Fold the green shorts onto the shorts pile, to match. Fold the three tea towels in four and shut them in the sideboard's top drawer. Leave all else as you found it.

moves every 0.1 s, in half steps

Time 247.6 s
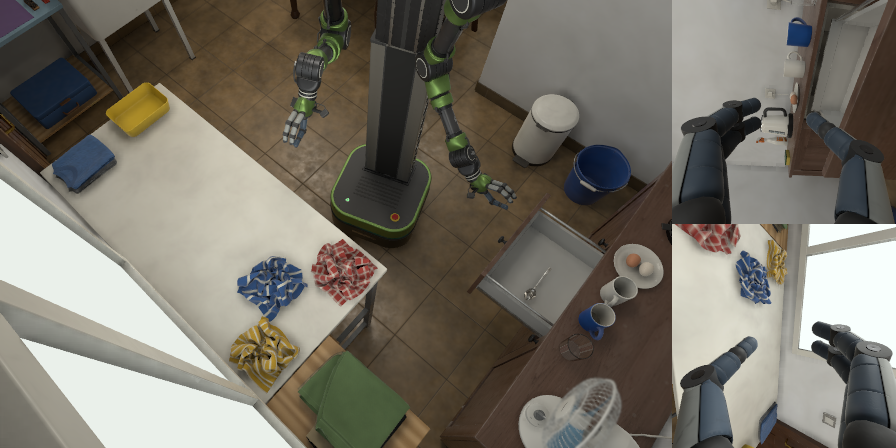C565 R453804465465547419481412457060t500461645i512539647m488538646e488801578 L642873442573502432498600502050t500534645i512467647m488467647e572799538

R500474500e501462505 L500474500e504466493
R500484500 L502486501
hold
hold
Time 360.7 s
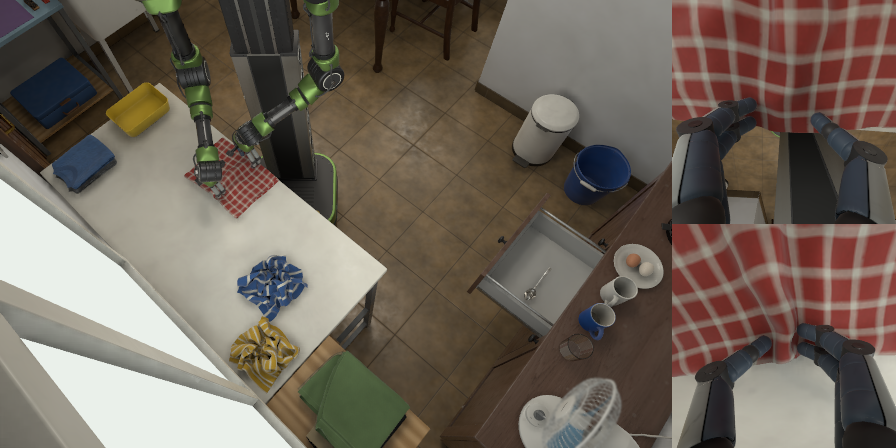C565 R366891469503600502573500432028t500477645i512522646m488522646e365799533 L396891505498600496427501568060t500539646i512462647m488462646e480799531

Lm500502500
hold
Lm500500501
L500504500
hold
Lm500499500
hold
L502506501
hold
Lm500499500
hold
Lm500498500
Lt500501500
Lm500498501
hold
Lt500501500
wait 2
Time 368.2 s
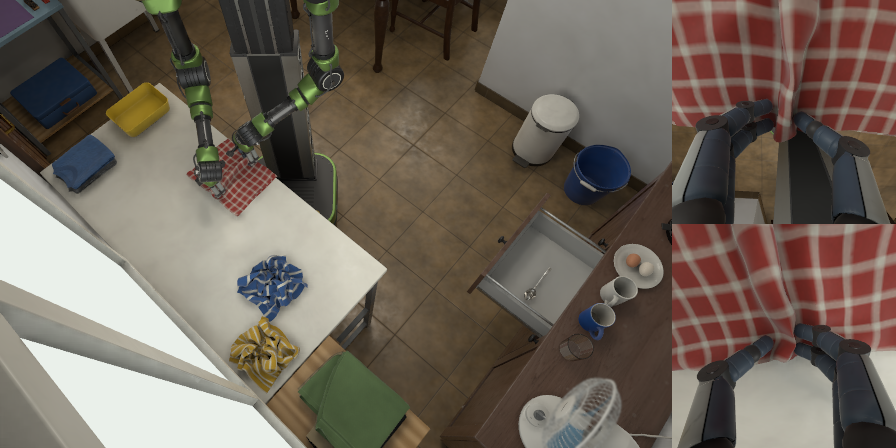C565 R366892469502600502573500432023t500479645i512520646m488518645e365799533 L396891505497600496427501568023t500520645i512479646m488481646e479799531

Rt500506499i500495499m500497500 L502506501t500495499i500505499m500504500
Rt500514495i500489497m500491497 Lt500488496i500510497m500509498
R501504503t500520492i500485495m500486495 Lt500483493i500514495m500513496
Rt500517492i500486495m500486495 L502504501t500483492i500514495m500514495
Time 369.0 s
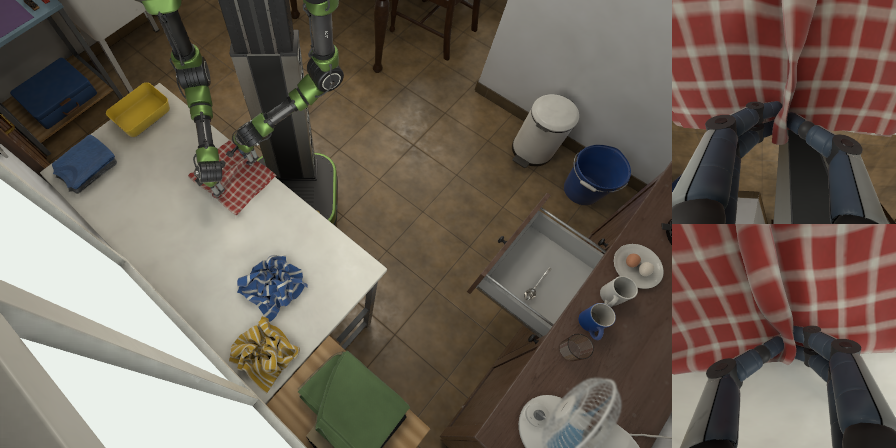C565 R366892470503600502573500432000t500492641i512509644m488509644e365799533 L396892505498600496427501568001t500508641i512490644m488490644e479799531

Rt500498502i500500501m500500501 Lt500500501i500500501m500501501
Rt500497502i500501501m500501501 L502506501t500502501i500499501m500499501
R499506502t500496502i500502501m500502501 Lt500503502i500498501m500498502
Ri500502501m500502502 Lt500501501i500500501m500499501
R499504502 Lt500498500i500502500m500501501
Rt500500501i500500501m500501501 L502506501t500495499i500505499m500504500
Rt500505499i500496499m500497500 Lt500489495i500509496m500508497
Rt500509496i500493497m500494498 L502504501t500490496m500508498
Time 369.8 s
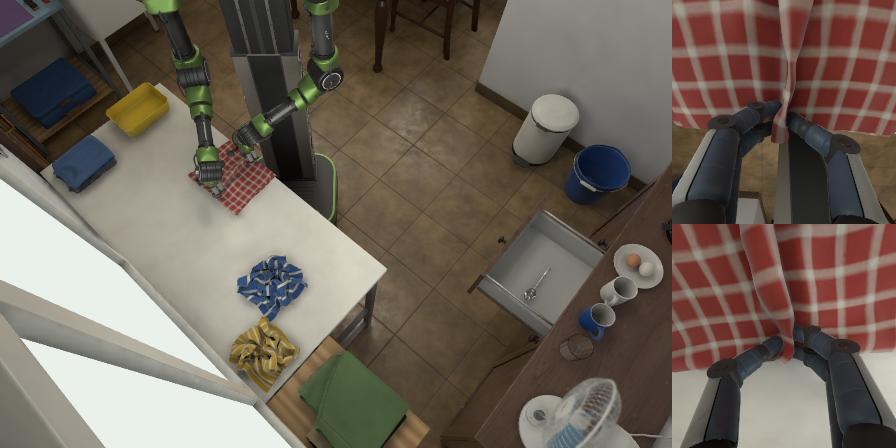C565 R366892469502600502573500432001t500491643i512510645m488509644e365799533 L396892505498600496427501568001t500508642i512490645m488491644e479799531

Rt500508497i500493498 Lt500491496i500507497
Rt500511495i500491497m500491497 L502506501t500487494i500510496m500511497
Rt500514493i500489495m500489495 Lt500483491i500514494m500514494
Rt500517491i500486494m500486494 Lt500482490i500515493m500515494
Rt500518490i500485493m500485494
L501504503
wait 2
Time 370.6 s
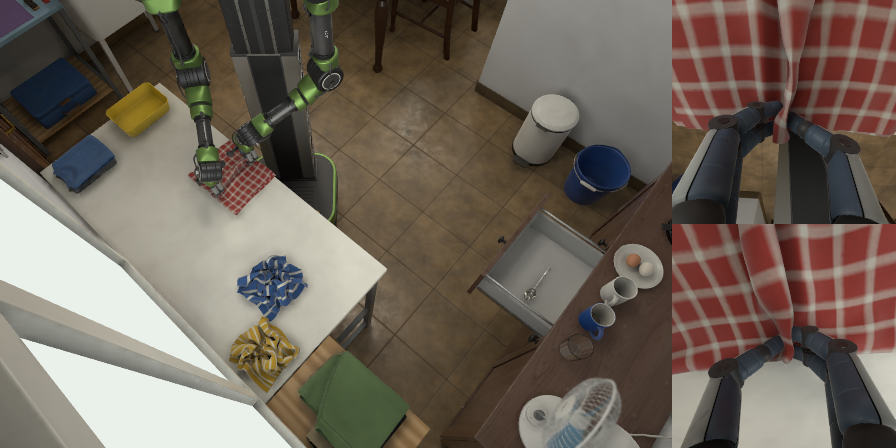C565 R366892469502600502573500432000t500492642i512507644m488508644e365799533 L396892505498600496427501568000t500508642i512491645m488492644e479799531

L503506502
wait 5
R499498502 L502498501
R499488502 L502488501
R499474502499500497500m500485493 L502474501
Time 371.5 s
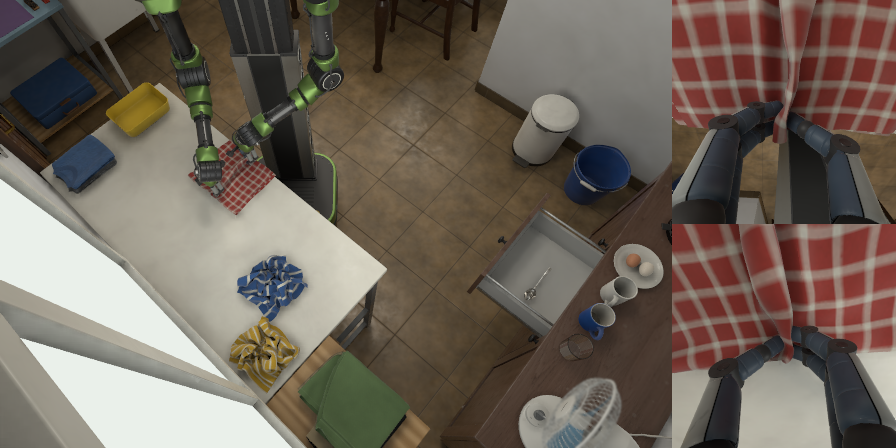C565 R366891469503600502573500432000t500492642i512507644m488508644e365799533 L396891505498600496427501569000t500508642i512491644m488491644e479799531

R502460501t500518490 L501460503498498499500m500515493
R501450503496502495500 L501450503495498497500
R501444503492502493500 L500444504491500495500
R500442504490500490500 L500442504488500493500
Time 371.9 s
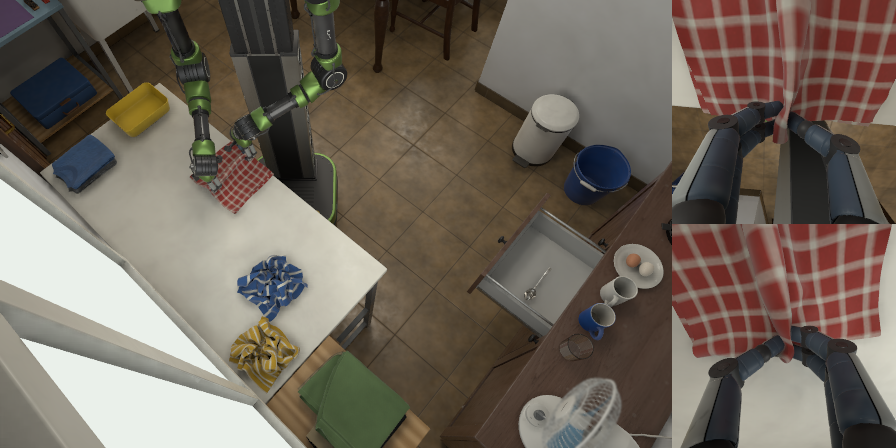C565 R366883470506600499573495432000t500493642i512507644m488508644e364799538 L396883505500600493427505568000t500508642i512491644m488491644e482799532

R498440503488500489500t500518490 L500440504484500491500
R499440502487500486500 L501440503483500490500
R499440502487500486500 L499440502483500490500t500482490
R501440503486500485500 L499440502484500488500
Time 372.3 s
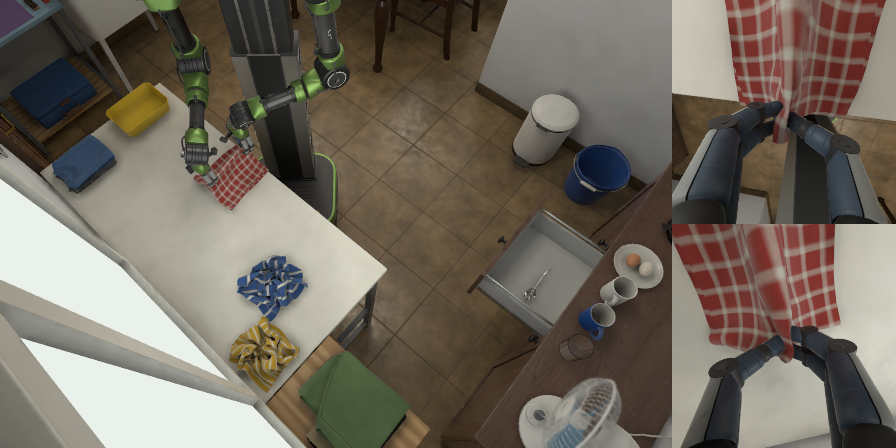C565 R366873469514599492572485433000t500493642i512507644m488508644e364798545 L396873505505598483427515567000t500508642i512491644m488491644e485798533

R498440503486500485500 L498440503482500487500
R498440503482500483500 L498440503481500485500
R498440503481500480500 L498440503479500481500
R498440503478500478500 L498440503478500478500
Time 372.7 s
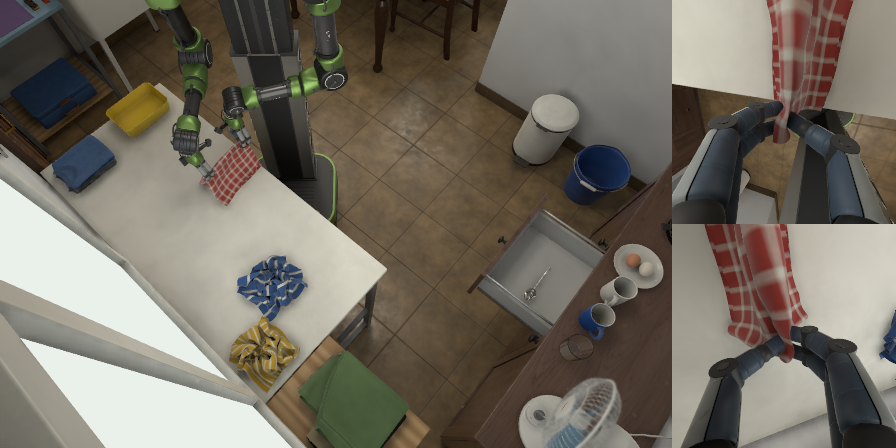C565 R366863470524596483570471435000t500493642i512507644m488508644e365796553 L396863505514595472430529565000t500508642i512491644m488491645e484798531

R498440503478500478500 L498442503479500476500
R500444504480500479500 L500444504481500477500
R501450503481500480500 L498450503481500480500
R501460503486500485500 L501458503486500485500
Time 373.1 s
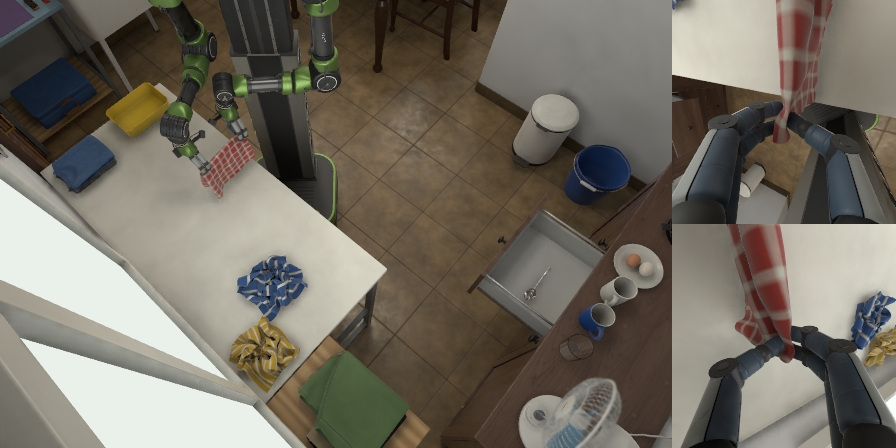C565 R366854470535589472565455439000t500493642i512507644m488508644e369794559 L396854505525589462434545561000t500508642i512491644m488491645e479799530

R499470502488500489500 L499468502489500487500
R500480500 L501480503
hold
R502496501498500499500
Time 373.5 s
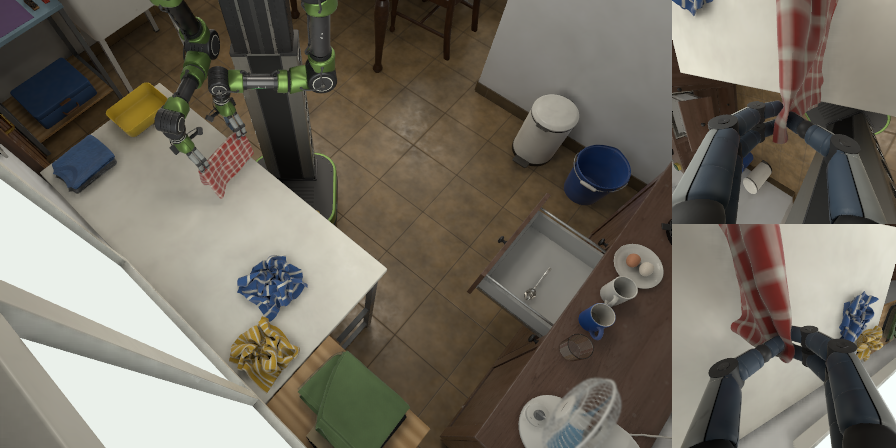C565 R366850470539587469563450441000t500493642i512507644m488508644e371794561 L396850505530586459436550559000t500508642i512491644m488491645e476799529

hold
hold
hold
hold
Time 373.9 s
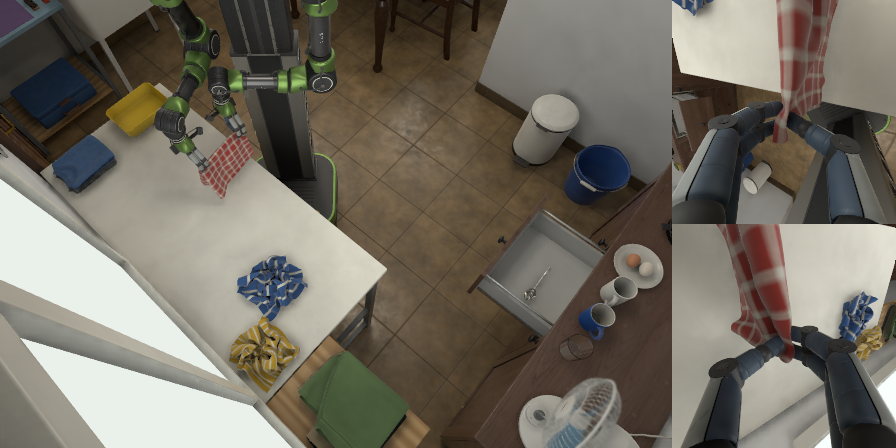C565 R366850470539586468563450441000t500493642i512507644m488508644e371793562 L396850505530586459436550559000t500508642i512491644m488491645e476799529

hold
hold
hold
L502500501
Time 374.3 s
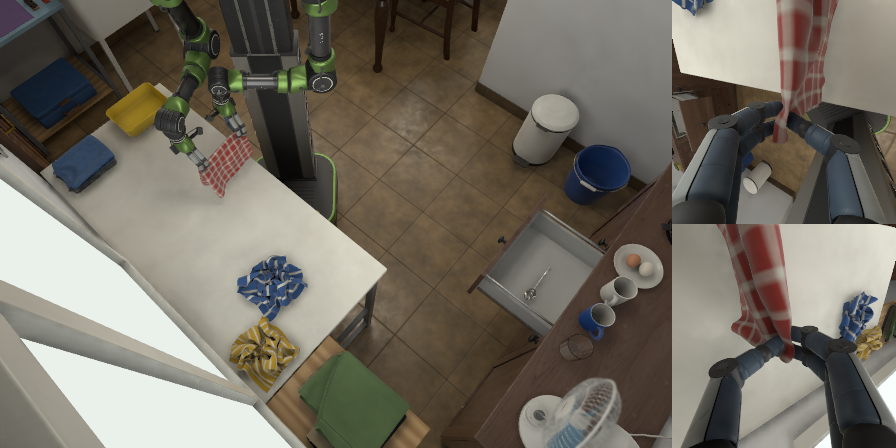C565 R366850470539586468563450441000t500493642i512507644m488508644e371793562 L396850505530586459436550559000t500508642i512491644m488491645e476799529

hold
hold
hold
hold
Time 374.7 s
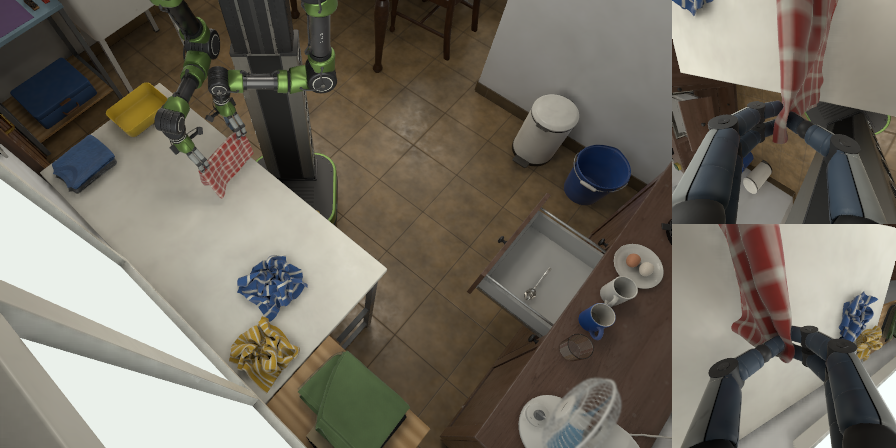C565 R366850470539586468563450441000t500493642i512507644m488508644e371793562 L396850505530586459436550559000t500508642i512491644m488491645e476799529

hold
hold
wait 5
R505498499498504499500 L511498493498504499500
R509496496499508497500 L523498483497508498500
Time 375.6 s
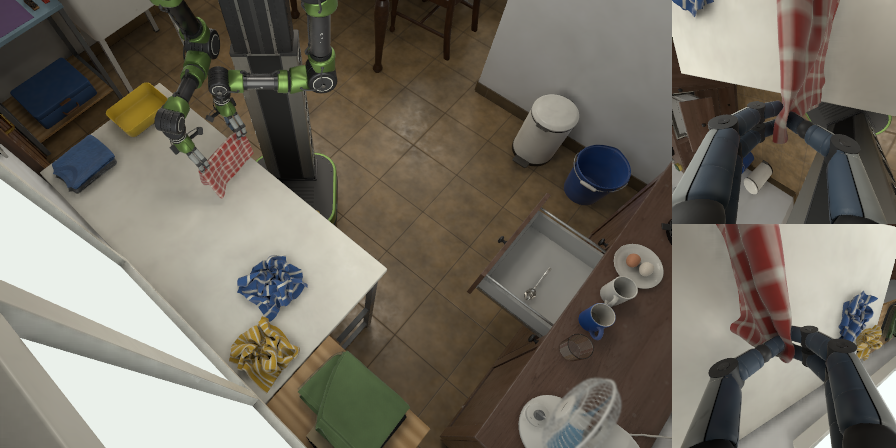C565 R366850470539586468562450440000t500493642i512507644m488508644e371793562 L396850505529586458437550560000t500508642i512491644m488491645e476799529

R516494493498514496500 L540496470496514495500
R521494491497518494500 L552494458496520495500
R528492488495524493500 L561492450494526494500
R530490487493526492500 L566490446492528493500
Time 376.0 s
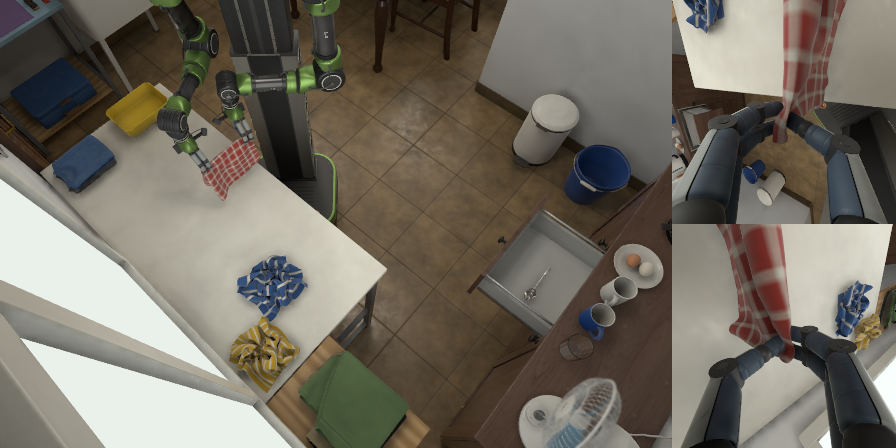C565 R369849468538584462554446435000t500493642i512507644m488508644e370793563 L405849497526584453446553565000t500508642i512491644m488491645e482799530

R533490487492528493500 L569490445492530493500
R533490487492530493500 L567490444491530492500
R536490486491530495500 L564490445491530495500
R537490487491530495500 L562490444490530494500
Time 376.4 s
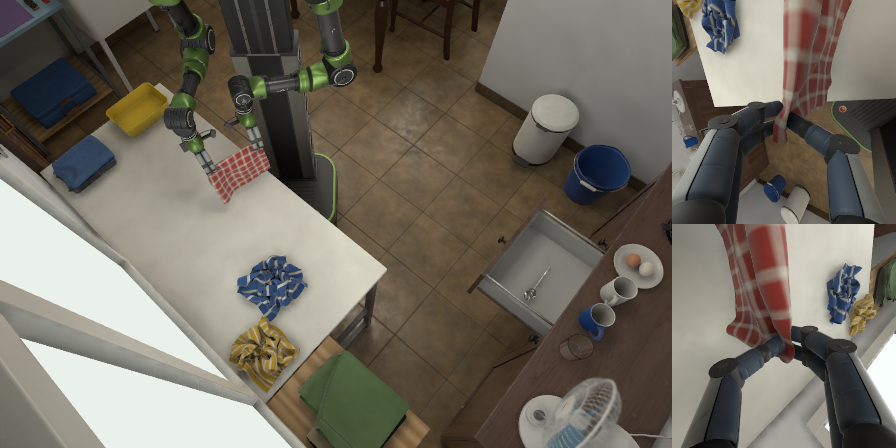C565 R375848465533581452540442429000t500493642i512507644m488508644e367792565 L415848487520581445460558571000t500508642i512491644m488491645e491797534

R539490488491530495500 L560492444491530495500
R539490488491530495500 L560492444491530495500
R541490489491530495500 L558492443490530497500
R541492489490530497500 L558490443489530496500
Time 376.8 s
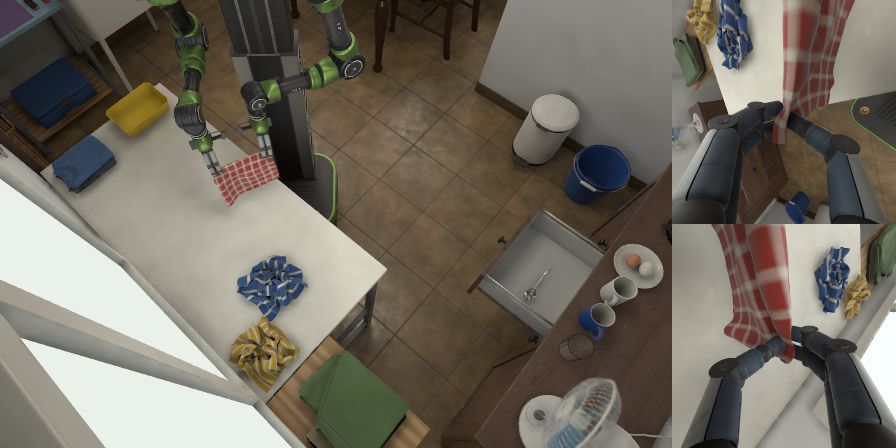C565 R382846462526578443526437427000t500493642i512507644m488508644e362792567 L425846478512578438474562574000t500508642i512491644m488491645e497796541

R543492490490530497500 L556490442489530496500
R543492490490530497500 L554490441490530497500
R544490488490530497500 L554492441490530497500
R544490488492530498500 L553492440489530498500
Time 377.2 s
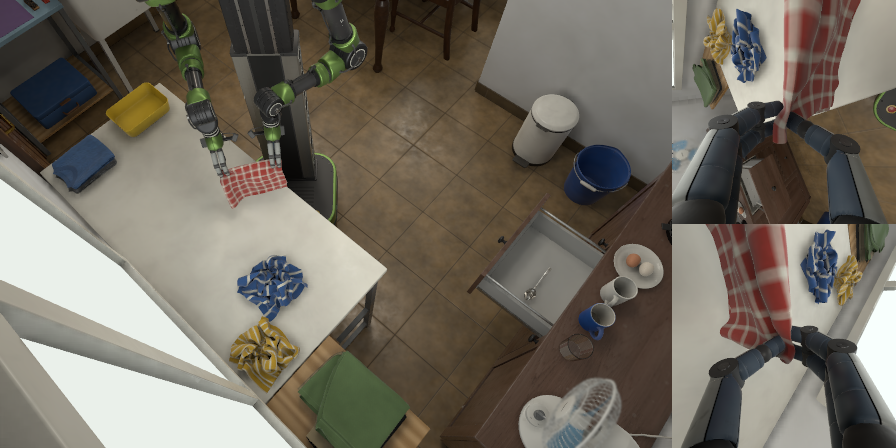C565 R388845460516574435512433427000t500493642i512507644m488507644e354792566 L434845468502574433488566574000t500508642i512491644m488491645e499794549

R543492490492530498500 L549492443489530498500
R542492492492526498500 L545492450491526499500
R534494492494522499500 L536492458492522498500
R525496496496516500500 L527494469494516499500
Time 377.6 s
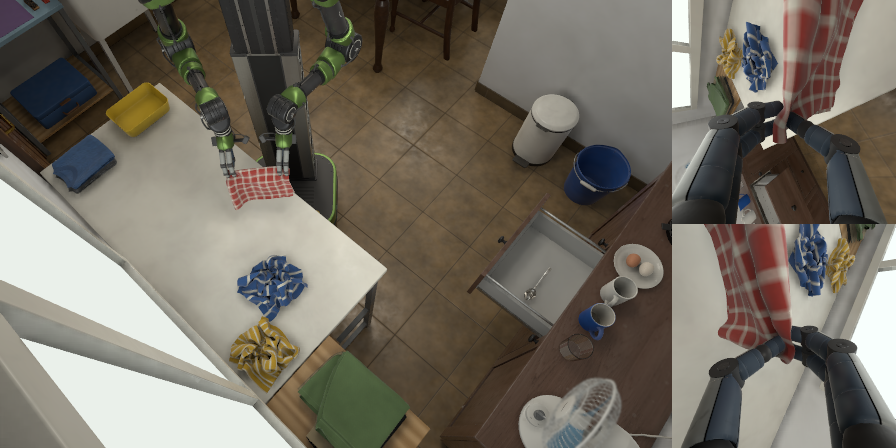C565 R395843459506571430501430429000t500493642i512507644m488507644e349793560 L441843459492571430499570571000t500508642i512491644m488491645e495793556

R515498497 L517496482
R507498500498504499500 L508498493498504499500
hold
hold
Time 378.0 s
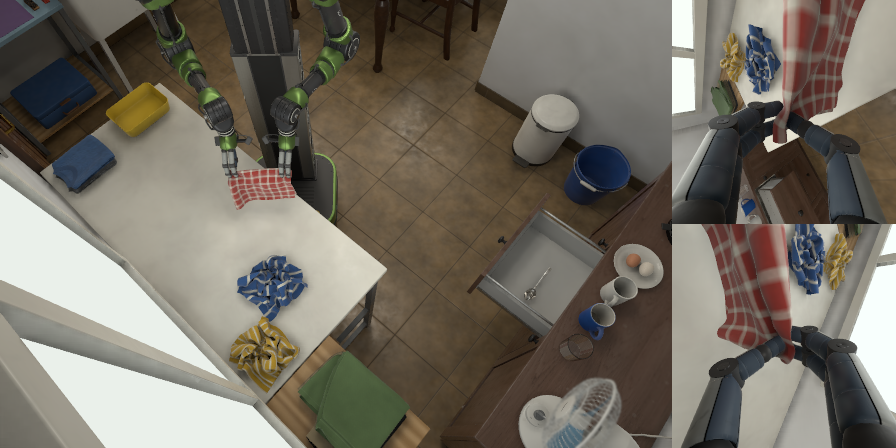C565 R396843458504571429498429429000t500493642i512507644m488507644e348793559 L443843457490570430501571571000t500508642i512491644m488491645e493793558

hold
L500500500
hold
B502504504
B506511513
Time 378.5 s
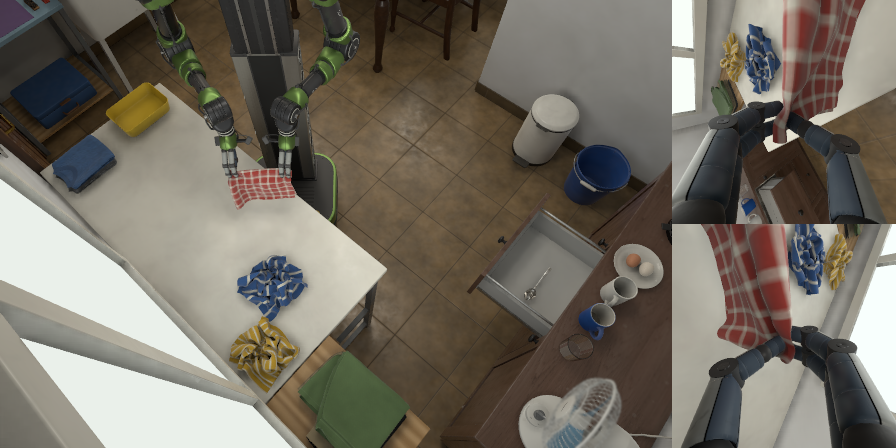C565 R397843458505571429499429429000t500493642i512507644m488507644e349793558 L443843457490570430501571571000t500508642i512491644m488491645e494793557

B511521523
B515530533
B518538542
B521545550
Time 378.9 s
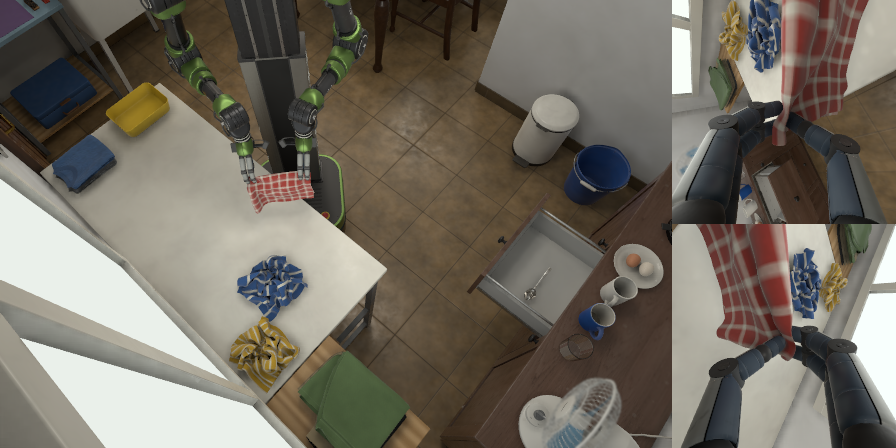C565 R417843450512571430505429430000t500493642i512507644m488507644e360793545 L463843454497570429495571570000t500508642i512491644m488491645e504793559

B524551556
B525556561
B526559565
B527561568
